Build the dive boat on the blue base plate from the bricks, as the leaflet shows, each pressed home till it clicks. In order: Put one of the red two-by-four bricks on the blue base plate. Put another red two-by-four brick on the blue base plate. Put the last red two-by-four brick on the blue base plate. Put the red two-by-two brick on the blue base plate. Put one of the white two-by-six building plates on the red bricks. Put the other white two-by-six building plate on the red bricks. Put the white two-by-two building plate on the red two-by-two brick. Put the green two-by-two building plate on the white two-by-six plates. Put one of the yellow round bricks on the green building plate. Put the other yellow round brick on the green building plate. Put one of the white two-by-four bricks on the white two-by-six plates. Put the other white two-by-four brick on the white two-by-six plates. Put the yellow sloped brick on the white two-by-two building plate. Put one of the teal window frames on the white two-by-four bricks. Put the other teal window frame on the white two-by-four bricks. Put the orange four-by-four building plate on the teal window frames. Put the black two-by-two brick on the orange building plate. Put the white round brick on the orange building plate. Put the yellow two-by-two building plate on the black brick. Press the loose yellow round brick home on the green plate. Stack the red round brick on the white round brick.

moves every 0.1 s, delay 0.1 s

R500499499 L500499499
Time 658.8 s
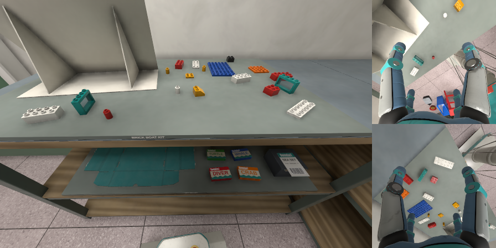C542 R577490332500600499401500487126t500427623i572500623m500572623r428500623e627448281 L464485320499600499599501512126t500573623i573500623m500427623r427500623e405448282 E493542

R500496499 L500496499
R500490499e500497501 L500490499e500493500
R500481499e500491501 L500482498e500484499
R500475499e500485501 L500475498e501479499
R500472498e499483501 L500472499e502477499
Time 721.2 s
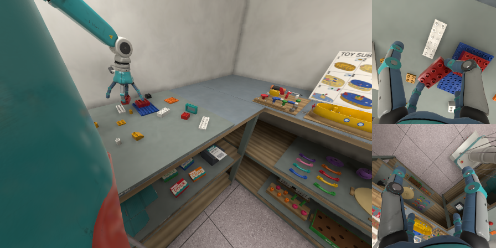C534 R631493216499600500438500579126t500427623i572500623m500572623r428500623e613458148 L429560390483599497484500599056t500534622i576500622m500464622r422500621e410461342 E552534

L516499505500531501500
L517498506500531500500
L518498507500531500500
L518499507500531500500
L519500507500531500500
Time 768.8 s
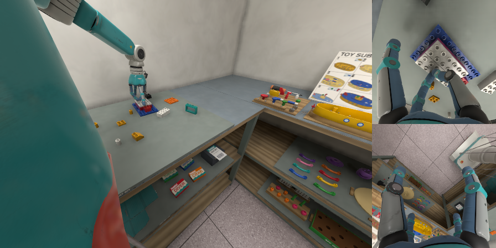C534 R631494216499600500438500579126t500427623i572500623m500572623r428500623e613458148 L438568404489599491582514555000t500503622i583500618m500493623r417500618e425478349 E552534

L499512499
L498514499t500496498m500510495r499500499
L498515498t500493496i497500501m500514492r502500501
L498514499500501499500i496500502r504500502e502505501
L499508499503501494500i494500503m500513494r506500503e491493497
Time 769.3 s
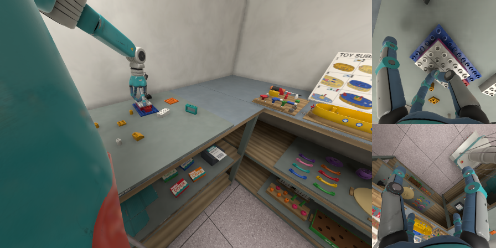C534 R631494216499600500438500579126t500427623i572500623m500572623r428500623e613458148 L438568405489599492582514556000t500501621i585500617m500494621r415500617e425479350 E552534

L498501499506501490500i495500503r506500503
L498494499505500492500t500493496i495500503r506500503
L499490500502500496500t500491496i496500502m500514494
L501490500m500514493r503500502
Li498500501m500514492r502500501
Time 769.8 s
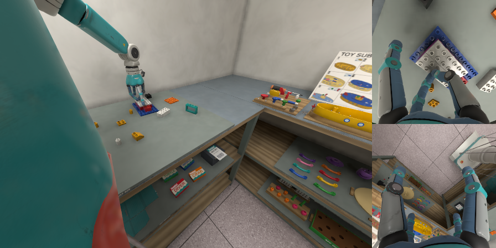C534 R631493216499600500438500579126t500427623i572500623m500572623r428500623e613458147 L438566404499600498583502556000t500502622i578500621m500494623r422500621e419473347 E552534

hold
hold
L502499496499500502500
L504499493498500504500
L505500492497500505500t500497498i499500500m500505497r501500500
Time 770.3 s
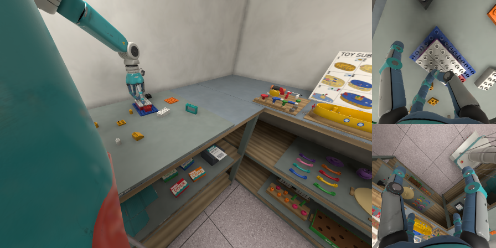C534 R631493216499600500438500579126t500427623i572500623m500572623r428500623e613458148 L439565403498600497583504555000t500502623i576500622m500494623r425500622e419472347 E552534

L504502493497500505500t500498498i504500498r496500498
L503504496i507500497m500505497r493500497
L501506498i508500496m500505497r492500496
L499508499t500497498i506500496r493500496
L499509499i504500497
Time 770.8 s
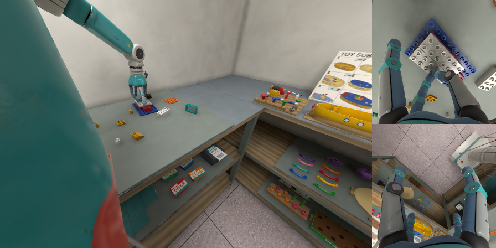C534 R631494216499600500438500579126t500427623i572500623m500572623r428500623e613458148 L440567401493600494583510555000t500503623i581500619m500493623r419500619e421473348 E552534

L499512499t500497498i504500498m500507496r496500498
L499514499t500493496i501500500m500512493r499500500
L499514499499500500500t500492496i496500503m500514493r504500502
L500513500500500499500i496500502m500513494r504500503
L500508500502500495500i497500502r504500502
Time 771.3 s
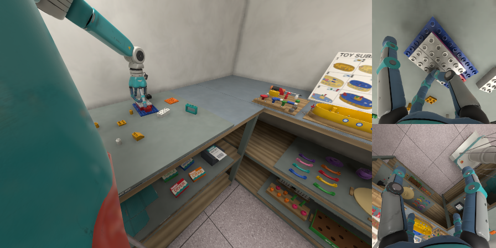C534 R631494216499600500438500579126t500427623i572500623m500572623r428500623e613458148 L440568401492600494582510556000t500502622i585500617m500494621r415500617e422475349 E552534

L499502500505501492500t500492496i497500501r504500502
L499495500504501494500i496500502r501500501
L500490500r503500501
L500490500i496500502m500514493r502500501
Lm500514492r500500499
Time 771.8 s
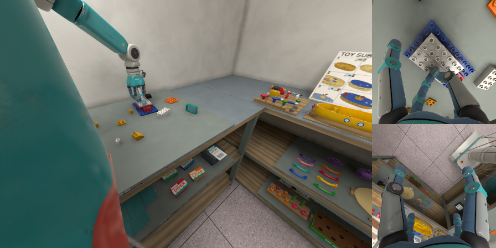C534 R631493216499600500438500579126t500427623i572500623m500572623r428500623e613458147 L440566400500600499583501556000t500502623i579500620m500494623r420500620e417470346 E552534

Li497500501r501500500
Lr502500501
L500498499r503500502
L499492499500497499500t500498497i505500498m500507495r497500499
L496486499500493499500t500511500i512500494m500494499r489500493
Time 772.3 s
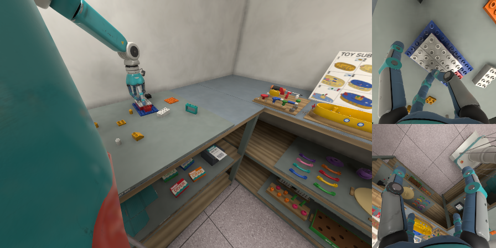C534 R631494216499600500438500579126t500427623i572500623m500572623r428500623e613458148 L440565400500600499583501556000t500502623i575500622m500494623r423500621e416469346 E552534

L487483496501483500500t500517500i516500491m500484500r485500490
L478482492501473500500t500518500i512500492m500483501
L472485491500468500500t500512500i508500494r490500493
L472488491500467500500i507500494r494500495
L473491492500466500500
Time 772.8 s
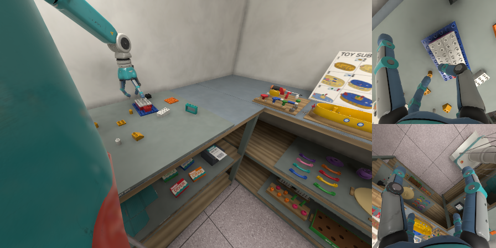C534 R631494216499600500438500579126t500427623i572500623m500572623r428500623e613458148 L432557398501600500558500582028t500521623i591500613m500480623r408500612e411462342 E552534

L474490492500466500500
L472490491500467500500
L472490490501469500500
L476492492501476500500
L483493494500485500500
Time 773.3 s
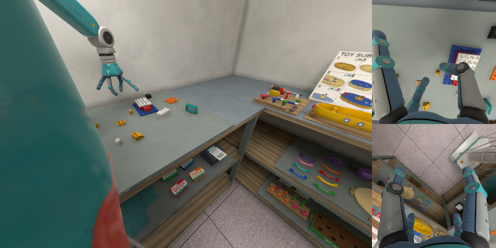C534 R631494216499600500438500579126t500427623i572500623m500572623r428500623e613458148 L416552393500600501496499600032t500523623i596500608m500477623r404500609e405453336 E552534

L491496497500493500500
hold
hold
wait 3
L501499500
hold
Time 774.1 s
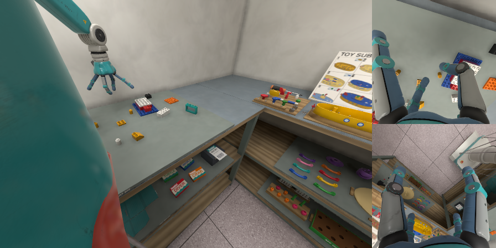C534 R631494216499600500438500579126t500427623i572500623m500572623r428500623e613458148 L413551392500600501486499599032t500523623i596500608m500477623r404500608e404452335 E552534

hold
hold
B497500500
B488500498
B475500496
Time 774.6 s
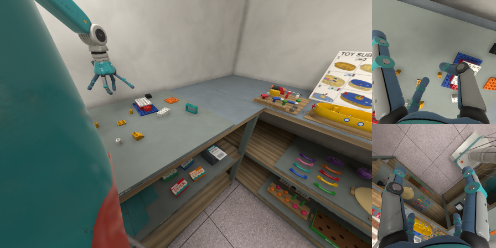C535 R631494216499600499438500578126t500427623i572500623m500572623r428500623e612458147 L413552392499600500486499599032t500523623i596500608m500477623r404500608e403452335 E552534

L496498498500499499500 B463500494
B452500491
B444500489
B439500488
B437500488
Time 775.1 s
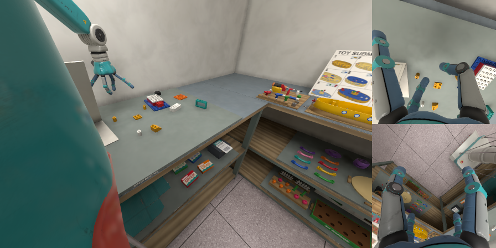C535 R631494216499600500438500578126t500427623i572500623m500572623r428500623e613458147 L413551392500600500485500599032t500523623i596500608m500477623r404500608e404452335 E552534

B438500487
B442500487
B450500488
L501499500 B460499489
B472499490
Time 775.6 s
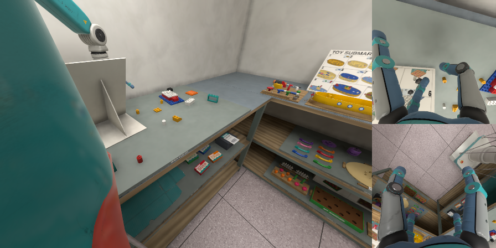C534 R631493216500600500438500579126t500427623i572500623m500572623r428500623e614458148 L413551392501600501485499599032t500523623i596500608m500477623r404500608e405452336 E552534

B486499491
B492500493
B485500498
B473500501
B461500503
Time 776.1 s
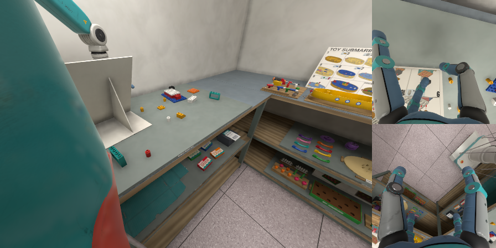C535 R631494216499600499438500578126t500427623i572500623m500572623r428500623e612458147 L413552392500600500485500599032t500523623i596500608m500477623r404500608e403452334 E552534

B451500503
B444500506
B439500508
B437500508
B438500508
